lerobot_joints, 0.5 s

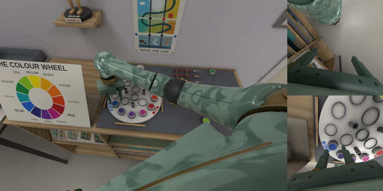R joints 48 9 -45 72 92 -133 -78, 480 -93 890, -15 5 -99, -22 -98 -1, 42. L joints -24 14 -5 108 36 -86 43, 223 275 705, 10 -2 -99, -16 99 -4, 110. Torso joints 401. Base. Head -30 55. Camera 108 -36 1427, 50 -29 -82, -50 -87 0
{"right_j1.pos": 47.8, "right_j2.pos": 8.9, "right_j3.pos": -44.9, "right_j4.pos": 72.2, "right_j5.pos": 91.5, "right_j6.pos": -132.5, "right_j7.pos": -78.5, "right_grip.pos": 38, "left_j1.pos": -24.0, "left_j2.pos": 14.3, "left_j3.pos": -4.6, "left_j4.pos": 107.6, "left_j5.pos": 35.6, "left_j6.pos": -85.6, "left_j7.pos": 43.0, "left_grip.pos": 100, "t1.pos": 401.2, "forward.pos": 0.0, "left.pos": 0.0, "turn_left.pos": 0.0, "pan.pos": -30.1, "tilt.pos": 55.1}

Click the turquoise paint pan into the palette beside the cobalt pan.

{"right_j1.pos": 39.2, "right_j2.pos": 30.0, "right_j3.pos": -41.8, "right_j4.pos": 101.5, "right_j5.pos": 103.4, "right_j6.pos": -138.5, "right_j7.pos": -57.7, "right_grip.pos": 45, "left_j1.pos": -24.0, "left_j2.pos": 14.3, "left_j3.pos": -4.7, "left_j4.pos": 107.5, "left_j5.pos": 35.5, "left_j6.pos": -85.5, "left_j7.pos": 42.9, "left_grip.pos": 100, "t1.pos": 401.7, "forward.pos": -0.1, "left.pos": 0.0, "turn_left.pos": 0.0, "pan.pos": -30.0, "tilt.pos": 55.1}
